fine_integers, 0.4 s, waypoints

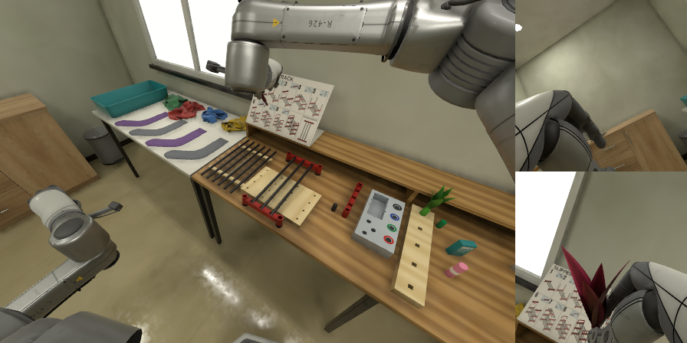R 707 141 484, 52 15 -84, 83 -30 46, 0, tips 17 41 134, 18 62 135, 7 48 68, -11 47 60. L 353 638 261, 34 64 -68, -15 -68 -72, 14, tips 15 -29 134, 17 -72 135, 7 -47 80, -11 -44 71. Base. Camera 135 23 711, 71 16 -69, 22 -98 0
70744,14134,48430,22505,17177,7735,0,1691,4051,13390,1753,6160,13529,691,4837,6820,-1091,4698,6029,35277,63774,26080,-23222,3532,-3369,1440,1501,-2877,13381,1670,-7217,13515,674,-4656,8008,-1061,-4368,7093,0,0,0

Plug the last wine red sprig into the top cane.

70803,14110,48385,22510,17183,7739,51,1757,5095,13083,1900,5174,13198,686,4834,6804,-1090,4705,6029,35327,63756,26083,-23211,3535,-3360,1414,1515,-2866,13381,1699,-7204,13534,663,-4668,8032,-1058,-4302,7045,-3984,-6980,-192
